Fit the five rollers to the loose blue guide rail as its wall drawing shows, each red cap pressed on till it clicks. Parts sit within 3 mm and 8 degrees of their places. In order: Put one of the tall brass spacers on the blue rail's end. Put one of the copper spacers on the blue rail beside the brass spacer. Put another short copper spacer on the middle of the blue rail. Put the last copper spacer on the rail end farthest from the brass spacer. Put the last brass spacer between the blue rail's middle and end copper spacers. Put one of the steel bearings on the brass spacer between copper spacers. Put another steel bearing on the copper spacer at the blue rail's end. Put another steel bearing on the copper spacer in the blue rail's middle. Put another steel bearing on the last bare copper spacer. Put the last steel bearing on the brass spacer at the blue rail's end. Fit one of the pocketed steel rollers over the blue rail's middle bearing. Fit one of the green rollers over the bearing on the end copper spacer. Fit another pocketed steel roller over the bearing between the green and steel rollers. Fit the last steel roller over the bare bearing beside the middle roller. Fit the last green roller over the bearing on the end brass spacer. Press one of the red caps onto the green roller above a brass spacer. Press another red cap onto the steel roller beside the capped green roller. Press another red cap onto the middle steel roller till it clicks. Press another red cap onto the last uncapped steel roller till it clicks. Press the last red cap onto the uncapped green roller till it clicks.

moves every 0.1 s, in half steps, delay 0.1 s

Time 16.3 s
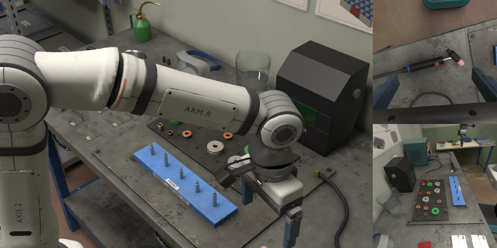C538 R532666387500600500449500586110e446575369

hold
B500500504
B500500513
B500500528
B500500545
R499500503 B500500562
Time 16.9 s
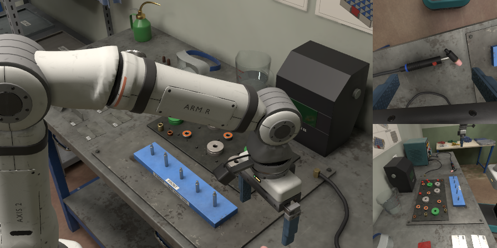C538 R530666392500600500446500584110e446575371

B500501578
R498500501 B501501591
R499500503 B501502603
B501501611
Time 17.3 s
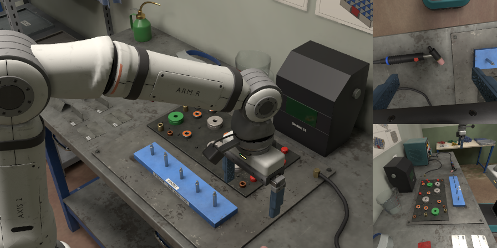C538 R524666410500600500433500574110e444575375

R499500498500498500500 B500502615
R499498496 B502505613
B501504609
R501500502 B499502603
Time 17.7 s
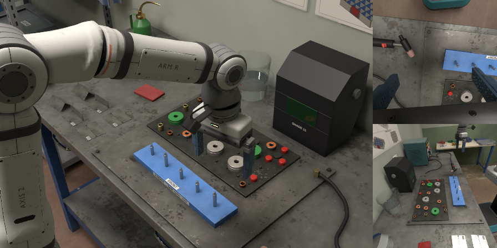C538 R512666430500600500419500559110e441575379

B499506592
B500509575
B498507561
R505498490 B499507548
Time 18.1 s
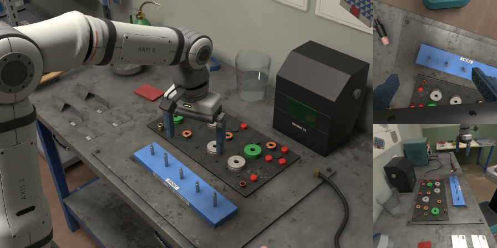C538 R497666447500600500409500541110e437575383

R502498495500502500500 B501510529
R498502505 B508510527
B520510535
B532510544
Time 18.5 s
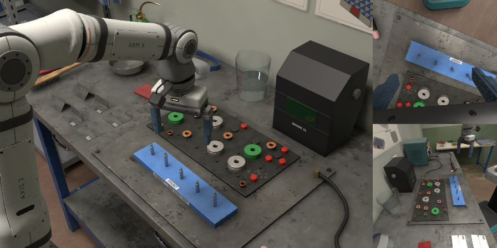C538 R490665454500600500406500534110e435575387

B538508542
B535505533
R506498493 B527505526
hold
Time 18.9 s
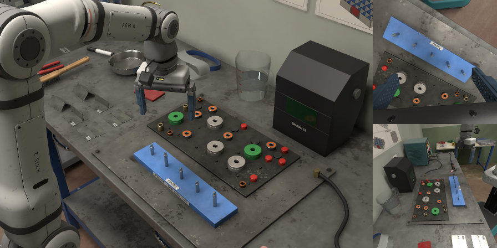C538 R482666475500600499403500523110e436575401

R498500501 B507507490
B507507475
R503500497 B511506456
B514506436
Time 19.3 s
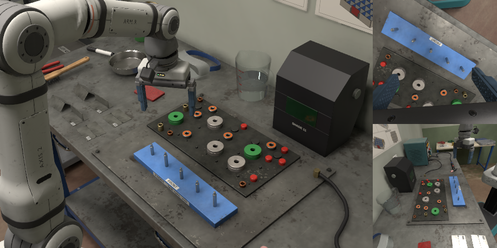C538 R485666476500600500403500525110e437575403

R502500499 B518506417
B520505399
R502500499 B522504386
R504502500500502500500 B522503375
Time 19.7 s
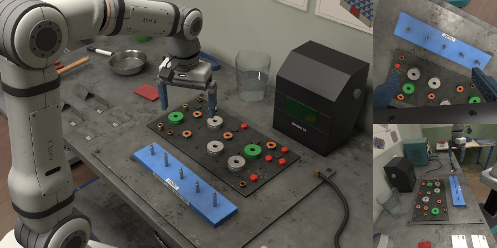C538 R501666473500600500407500538110e443575407

R501500497 B522502371
B522500375
B520499386
B515500398
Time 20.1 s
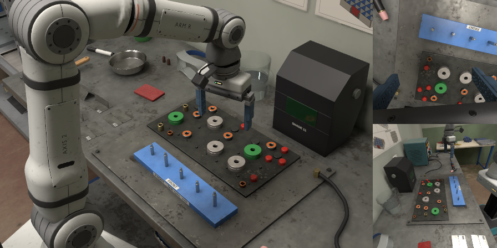C538 R522666461499600500419500558110e451575410

R493496498 B513497419
B510494445
R505502502
R496500501500498500500
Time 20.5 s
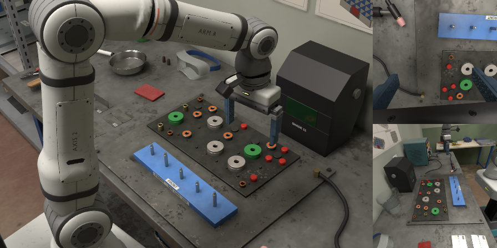C538 R533666452499600500427500568110e455575410

R492496501
R501500502
hold
hold
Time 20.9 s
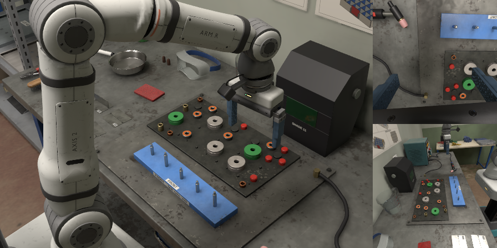C538 R532666451500600500427500569110e455575410

hold
hold
hold
hold
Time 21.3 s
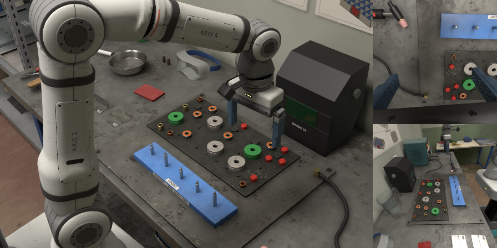C538 R532666451500600500427500569110e455575410

R492504518500500500460 B500500500
R484510542500500500460
R473520572500502500460
R465524590500502500460
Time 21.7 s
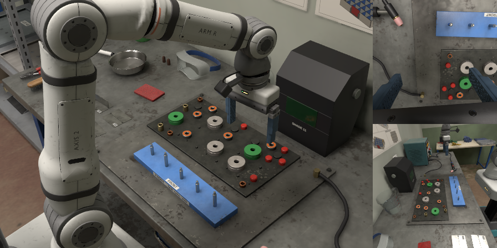C538 R529668459500600500428500569092e456576413

R461528600502502499460
R458528605502504499460
R459530607502504499460
R459530607500502500463
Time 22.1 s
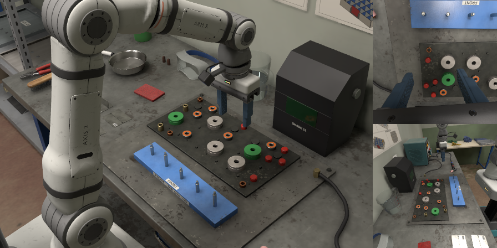C538 R521673479500600500429501571056e460577421

R459532607500502500500
R459534607
R459534607503504501500
R458536605
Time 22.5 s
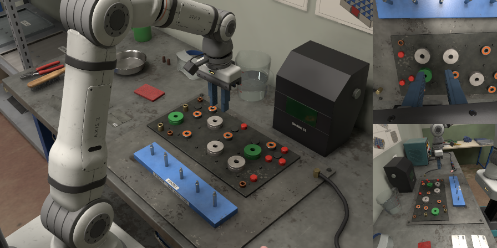C538 R513680501500600499430501572028e463581433

R458536605
R458538605502502499500
R460540605502504499500
R461542602
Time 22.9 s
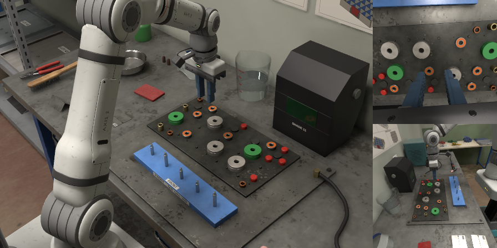C538 R504688522500600499432501573028e465588448

R461544602503502501500
R461546602503504501500
R461550600
R462556598
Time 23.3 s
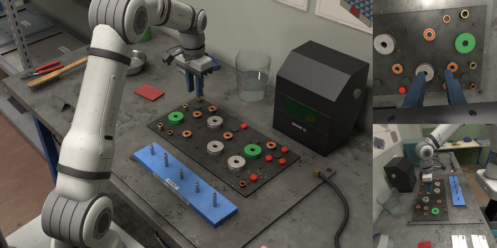C538 R496697542500600500434500575028e466599464

R465564590500502500500
R471570581500504500500
R479566557
R487554533
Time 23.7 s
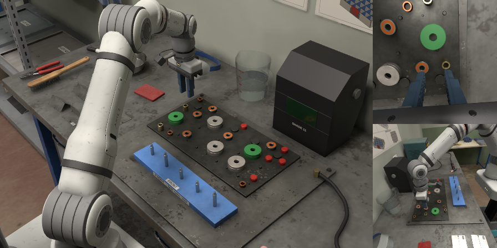C538 R490711558500600499435501576028e465613478

R496530512
hold
hold
hold
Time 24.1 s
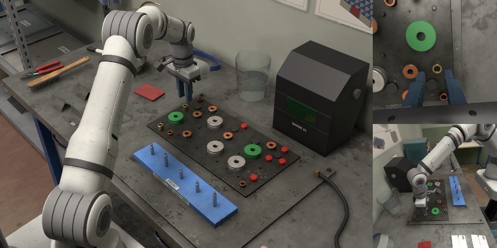C538 R490715560500600499435500576028e465615480

R500500500
hold
R499508503
R497520503
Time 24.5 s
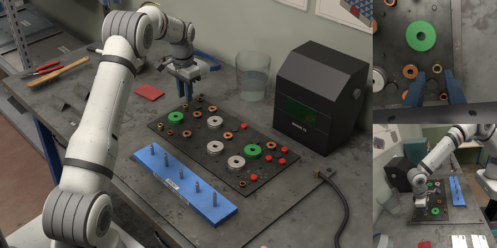C538 R490715560500600500435500576028e465615480

R497532503
R499540503
R500538500
R500530500
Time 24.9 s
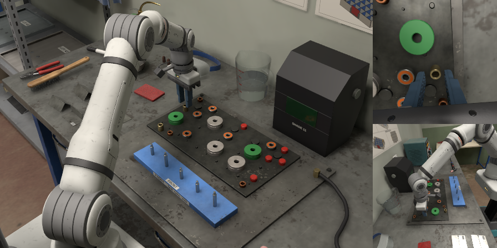C538 R489722561500600499435500576028e466618482

R500518500
R500510500
R500504500
hold
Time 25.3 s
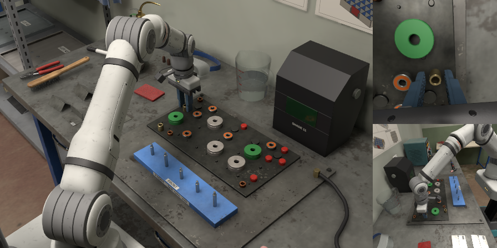C538 R489725561500600499435500576028e466620484

R499500498502502499472
hold
R500498500500500500500
hold
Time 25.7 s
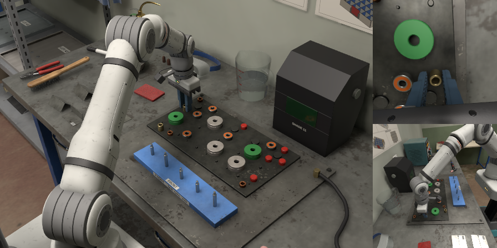C538 R489725561500600500435500576017e466620483

R500500500
hold
R499496498
R500478500
R502458493
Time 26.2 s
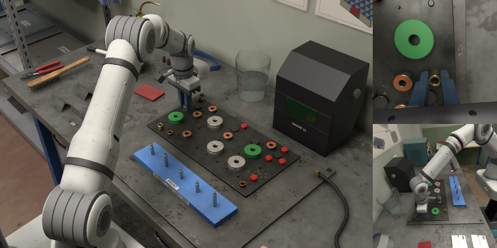C538 R489724561500600500435500576017e466619483

R507450461
R514454424
R519464397
R520472388
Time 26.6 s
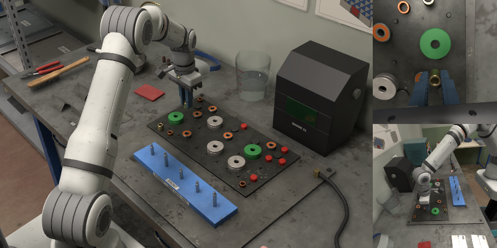C538 R492715548500600500435500576017e466607473

R522480387
R522480387
R523482385
R521484385
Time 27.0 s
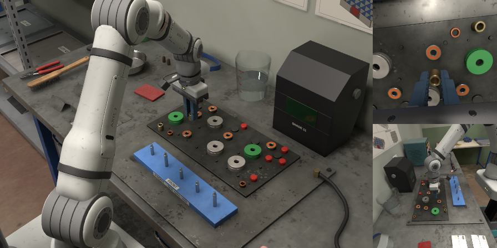C538 R496712528500600501435500576017e466597462

R521486385
R521486385
R523486385
R523488385
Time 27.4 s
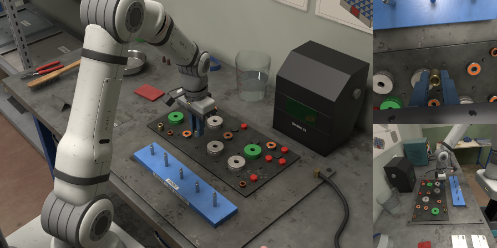C538 R501708501500600501435500576017e466586443

R523488385
R521490385
R521490385
R523492385
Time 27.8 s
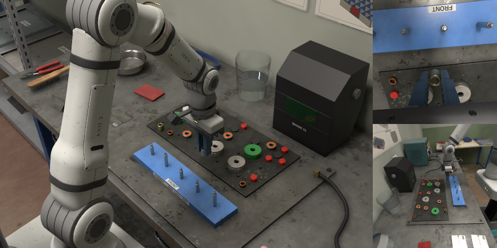C538 R505706478500600501435499576017e463580429

R523492385
R523494389
R518498410
R514502435
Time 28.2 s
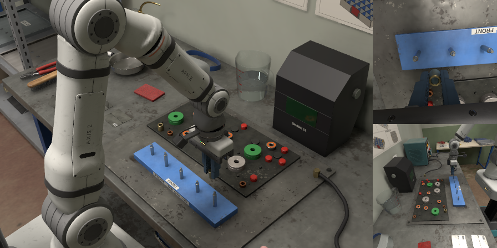C538 R509705456500600501435499576017e460577418

R509504467
R504502488
hold
hold
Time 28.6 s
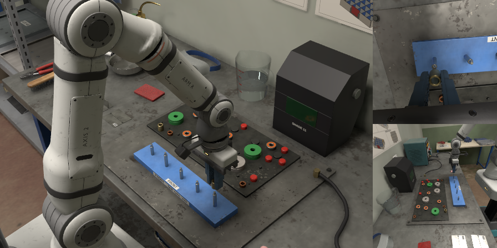C538 R510706452500600500435500576017e460577417

R499500496
R498502494
R498512494
R499522498
R500528500
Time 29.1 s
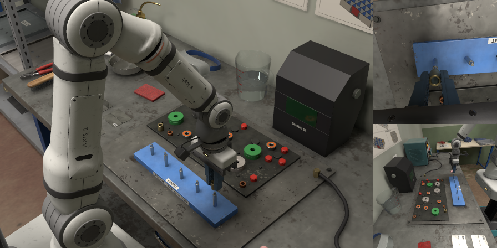C538 R509707451500600500435500576017e462577417

R500528500
R499534498
R500542500
R500548500
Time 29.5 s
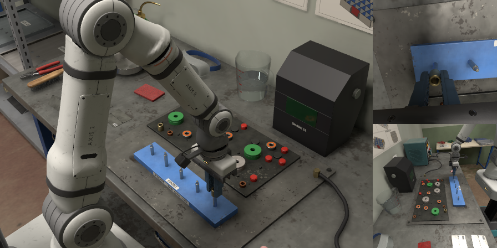C538 R509714451500600500435500576017e467579421

R500544500
R500532500
R500520500
R500510500
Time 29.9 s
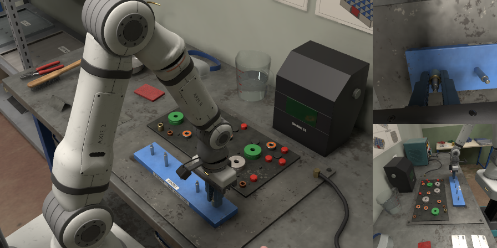C538 R510722451500600500435500576017e473582425

hold
hold
R500500500
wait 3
R500500500500500500511
hold
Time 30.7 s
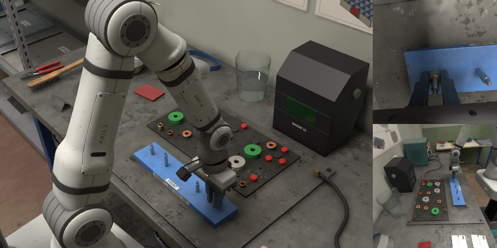C538 R510722451500600500435500576017e473582425

hold
hold
R500494500
R500480500
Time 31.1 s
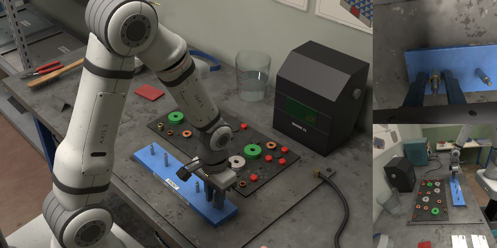C538 R510722451500600500435500576028e473582425

R507468506
R522466524
R540472543
R553486557
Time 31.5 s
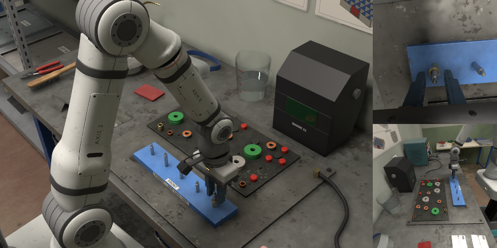C538 R512716454500600500435500576028e471581424

R558498564
R561506565
R555510561
R543514546
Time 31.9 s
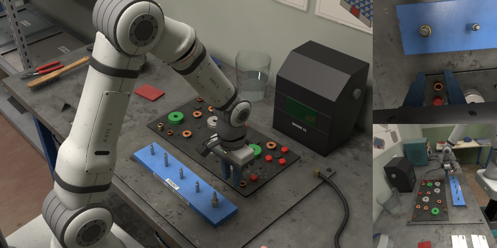C538 R523716465500600500435500576028e477584430

R526514529
R513508512
hold
hold
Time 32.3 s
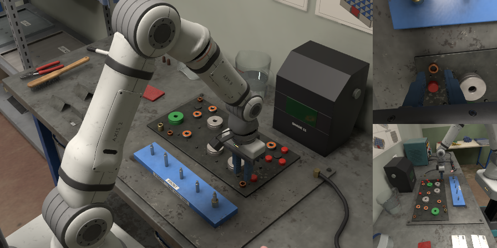C538 R529718472500600500435500576028e482588435

hold
R501522497
R500544496
R500548496
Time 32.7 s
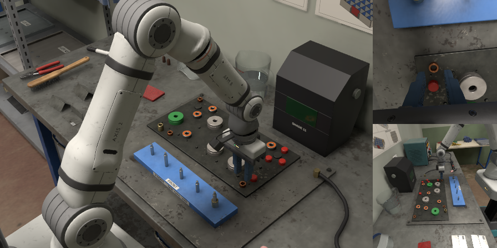C538 R529721472500600500435500576028e484590436

R501534497
R499520498
R499514498
R500508500
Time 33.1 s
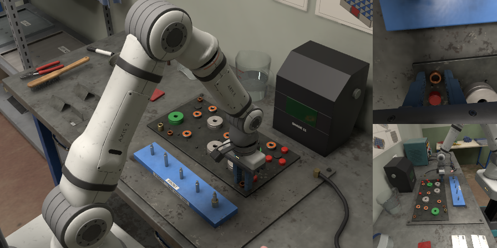C538 R529727471500600500435500576028e487592438

hold
hold
R500500500
R500498500500500500472
R500496500
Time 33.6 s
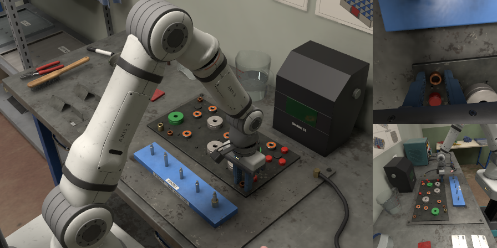C538 R529727471500600500435500576028e487593438

hold
hold
hold
hold
R500496500
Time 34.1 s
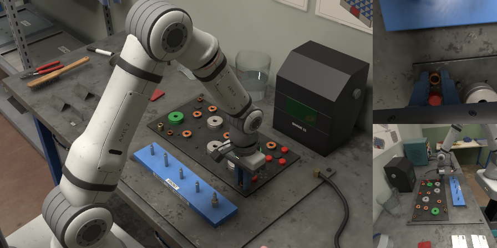C538 R529727471500600500435500576017e487592438

R500482500
R496466500
R467454493
R437450485
